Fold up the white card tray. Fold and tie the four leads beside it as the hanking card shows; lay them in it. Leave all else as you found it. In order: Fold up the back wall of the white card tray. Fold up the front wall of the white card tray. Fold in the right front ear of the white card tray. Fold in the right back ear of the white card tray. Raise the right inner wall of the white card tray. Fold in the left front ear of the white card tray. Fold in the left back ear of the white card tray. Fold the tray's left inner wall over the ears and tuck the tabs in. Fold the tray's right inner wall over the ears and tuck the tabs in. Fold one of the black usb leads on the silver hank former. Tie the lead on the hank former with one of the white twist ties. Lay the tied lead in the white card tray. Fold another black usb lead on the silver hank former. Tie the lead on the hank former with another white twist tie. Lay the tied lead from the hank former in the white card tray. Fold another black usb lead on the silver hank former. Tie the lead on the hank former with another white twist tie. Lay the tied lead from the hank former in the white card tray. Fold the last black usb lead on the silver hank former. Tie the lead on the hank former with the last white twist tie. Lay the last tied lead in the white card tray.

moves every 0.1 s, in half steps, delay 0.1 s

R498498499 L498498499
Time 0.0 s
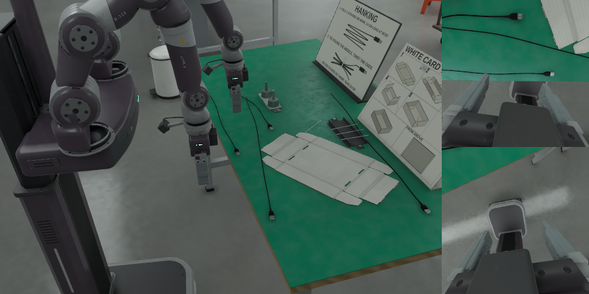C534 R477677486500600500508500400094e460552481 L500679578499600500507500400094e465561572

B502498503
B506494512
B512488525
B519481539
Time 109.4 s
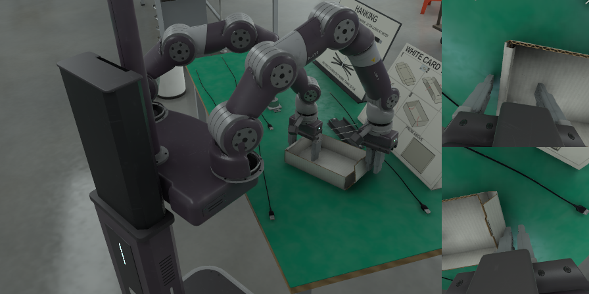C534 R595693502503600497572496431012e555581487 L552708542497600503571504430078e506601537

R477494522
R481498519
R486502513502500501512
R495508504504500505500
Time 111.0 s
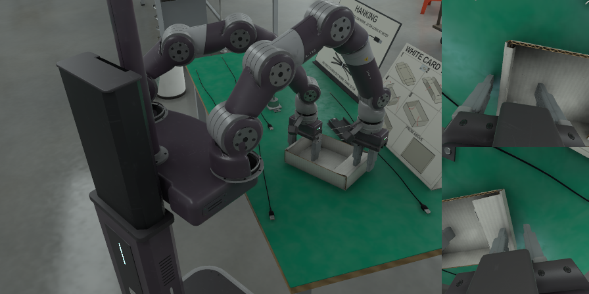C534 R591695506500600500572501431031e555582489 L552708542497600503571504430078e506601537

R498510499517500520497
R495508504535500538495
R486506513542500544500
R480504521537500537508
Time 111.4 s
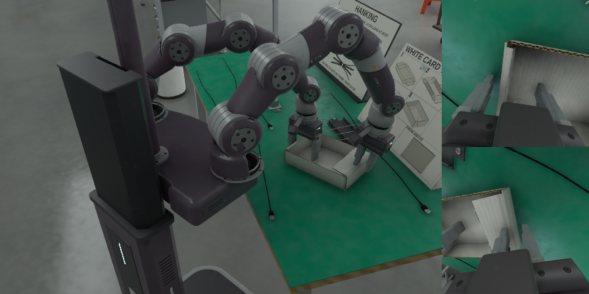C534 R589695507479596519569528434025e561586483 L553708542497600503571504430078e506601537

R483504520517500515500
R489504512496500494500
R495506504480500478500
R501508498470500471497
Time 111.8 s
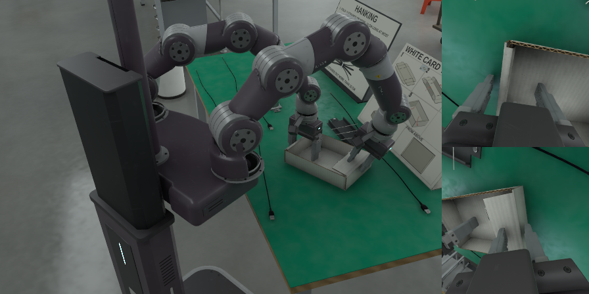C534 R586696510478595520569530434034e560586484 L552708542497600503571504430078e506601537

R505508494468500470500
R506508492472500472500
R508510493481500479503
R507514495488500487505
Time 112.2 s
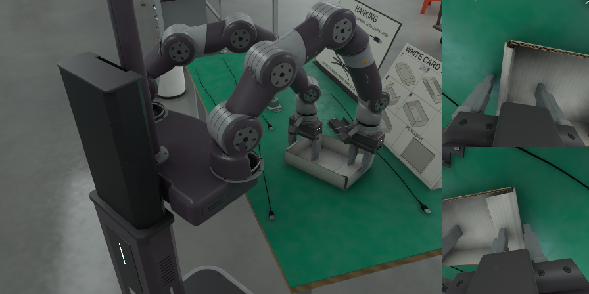C534 R588698509499600502572502431036e555583490 L552708542497600503571504430079e506601537

R506524496489500490500
R504534497487500491512
R504536497488500492500
R501528498493500492500
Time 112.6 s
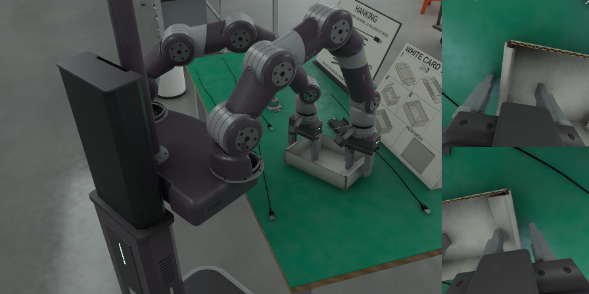C534 R588703508504600495572493431049e555586494 L552708542497600503571504430078e506601537

R501516498
R501506498499498497480
R503500499498498499500
R503500499498500499460
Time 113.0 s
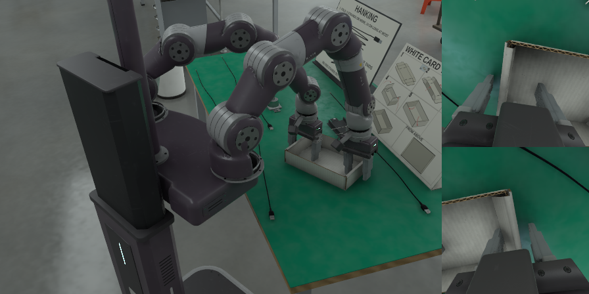C534 R588705508507600494572491431030e555587495 L553708542497600502571503430079e506601537

R503498499498500499490
R501500498498500499490
R504500497498500499490
R504500497498500499490
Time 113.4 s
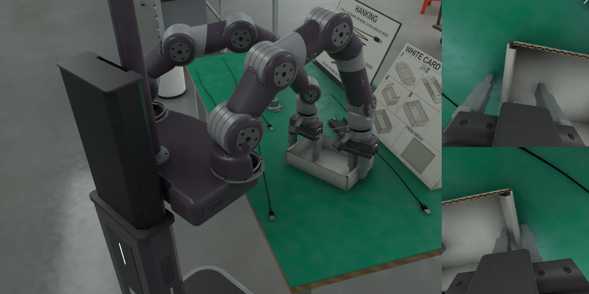C534 R588704508505600494572492431021e556587495 L553708542497600502571504430079e506601537

R504498497498500499500
R504498497502500501496
R503492499504500502500
R500484500503500504500
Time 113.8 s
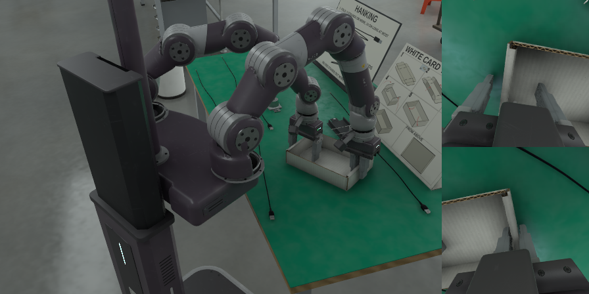C534 R589704508503600497572495431017e556587493 L553708542497600502571504430079e506601537

R499478502504500505500
R499478502506500505500
R499486502
hold
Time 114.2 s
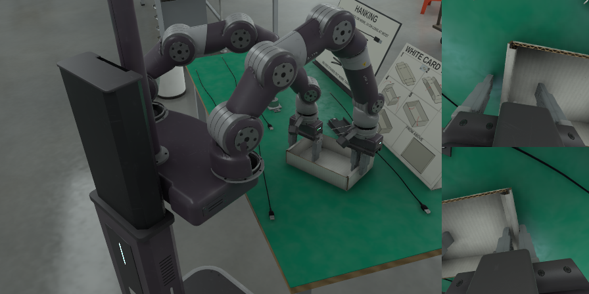C534 R588700508500600500572500431016e556584491 L553708542497600502571503430079e506601537

hold
hold
L500500500500500500500
hold
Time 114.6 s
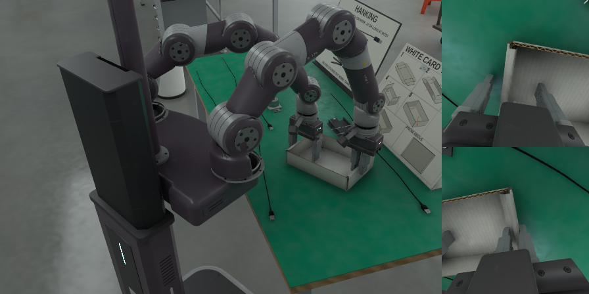C534 R589700508500600500572500431016e556584491 L553708542498600501571502430080e506600537

hold
hold
hold
R496498500 L496506500
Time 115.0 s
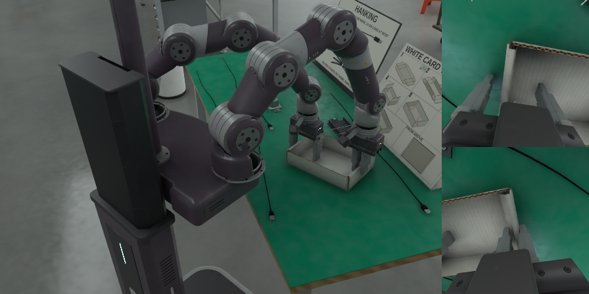C534 R589700508500600500572500431016e555584491 L553708542498600502571503430080e506600537

L496512500
R497498501500498500500 L495516502
R498498499500498500492 L495520502
R498498499500500500492 L495522502
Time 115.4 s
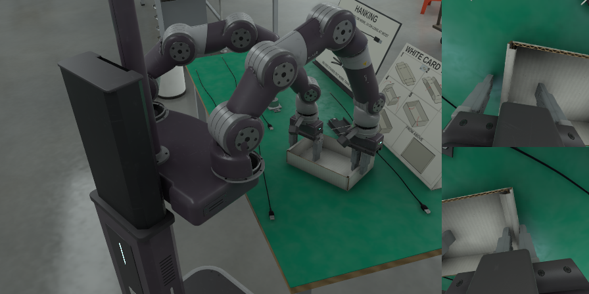C534 R589700508500600500573500431014e556584491 L553708541499600501571501429079e506601537

R497498501500500500493
R497498501500500500493 L495520502
R497498501500498500493
hold
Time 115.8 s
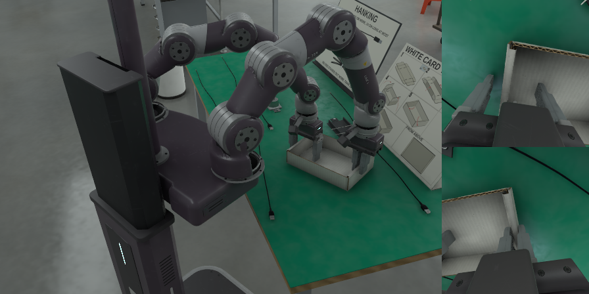C534 R589700508500600500572501431012e556584491 L554708541500600500571500429079e506601538

hold
R499498497
R502496496
R502496496
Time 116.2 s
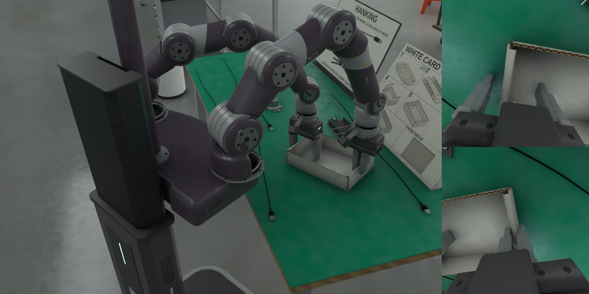C534 R589700508499600501572501431011e556584491 L553708541500600500571500429079e506601538

hold
hold
R502496496 L493520505
R505496494 L490522506
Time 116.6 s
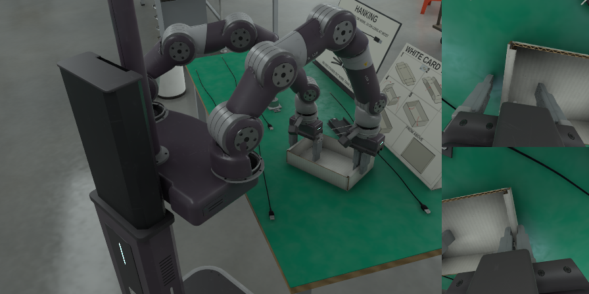C534 R589700507499600501572501431009e556584491 L553708542500600500571500429080e506601538

R506496492 L489522508
R509496491 L486524509
R509496491498498499495 L486522509
hold
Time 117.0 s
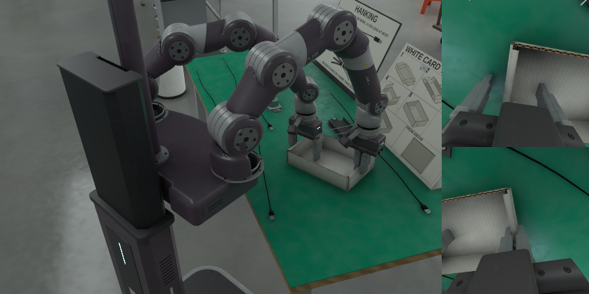C534 R589700507499600501572502431009e556584490 L553709542501600499570499429083e505600538

L486522509
hold
R505496494498498499500
hold
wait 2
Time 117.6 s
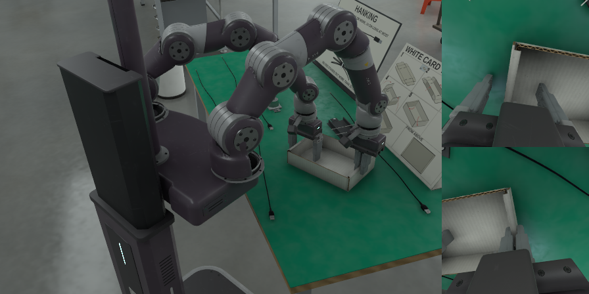C534 R590700507499600501572501431008e556584490 L554709542501600499571498429083e505600538

R505498496498498499506
hold
R502500496
R501502498
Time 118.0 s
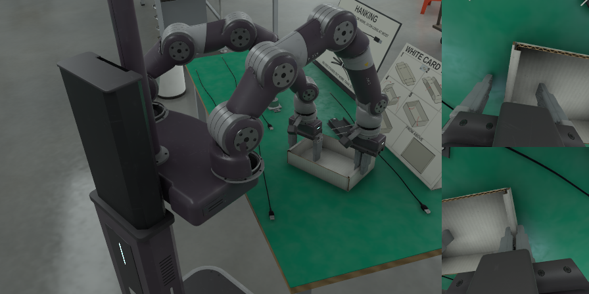C534 R590700507499600500572501431009e556584490 L554709542501600499571498429082e505600538

R501506498
R501510498 L487522507
R500518500 L488522505
R498524499
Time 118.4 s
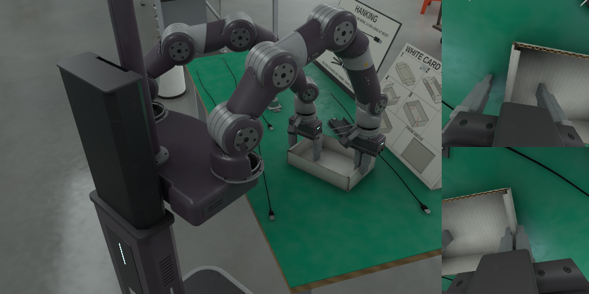C534 R590701507500600500572500431010e556585491 L554709542501600499571499429082e506601538

R498528499 L489522503
R497526501 L491522504
hold
hold
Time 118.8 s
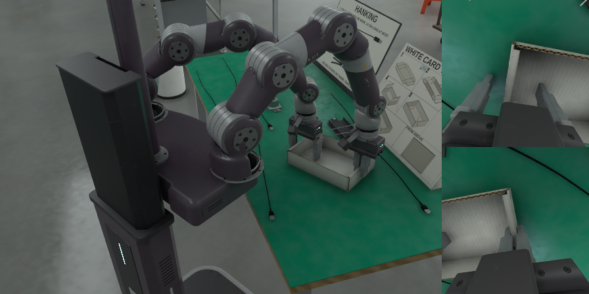C534 R590702507501600500572500431009e557586491 L554708542501600500571499429081e506601538

R497512501
R496502503499498502510
R496500503499498502506
hold
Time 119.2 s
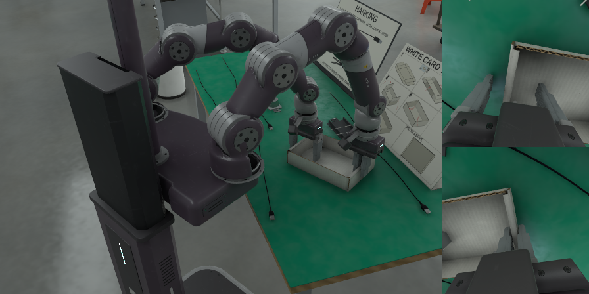C534 R589702507500600500573500431015e557586491 L554708542500600499571499429080e506601538

R499498502
R499498502500500500512 L491514504
L489472503
R499490502500500500514 L490422506
R496442503 L494388515505506503500
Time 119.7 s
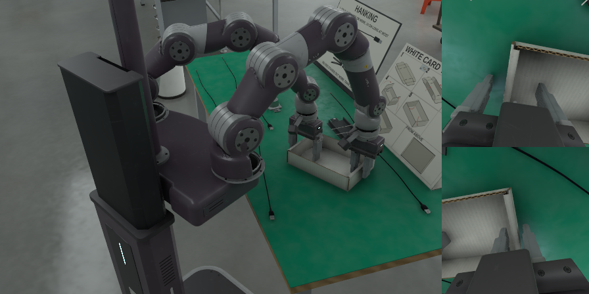C534 R590702507500600500573500431040e556585491 L553702542498600501571502430080e503596538

R492400512501496498507 L488392532506518501500
R483414559503472495500 L481430576507540499500
R475456611503444490507 L477468619509562500497
R473484646505430487500 L476490643511572501500
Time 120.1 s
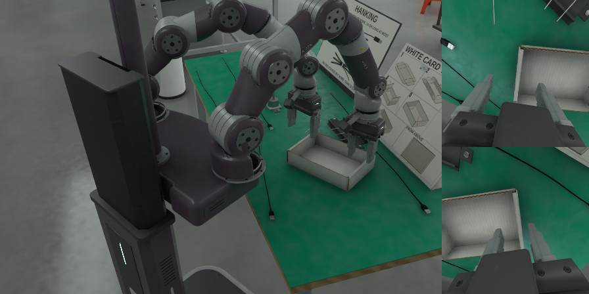C534 R587687515502600501581499441053e547576494 L551687553499600505555504417080e497586544

R470492655506426488507 L478492648512574499500
R466492654507424486500 L476490643513576497500
R463492652507424486507 L473488641513576497500
R464492654507424486500 L473488641513576497500
